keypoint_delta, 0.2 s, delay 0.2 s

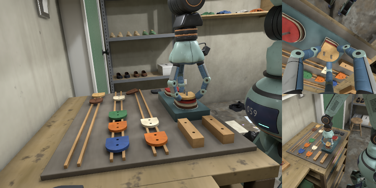R 121 155 508, 0 100 0, 11 0 -99, 48, tips 0 -32 146, 28 16 147, -28 17 146. Base. Camera 229, -2 28 96, 100 7 0

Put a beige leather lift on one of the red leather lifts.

R500504500501500485498500515t500515495i480489491m519489492 B500500500
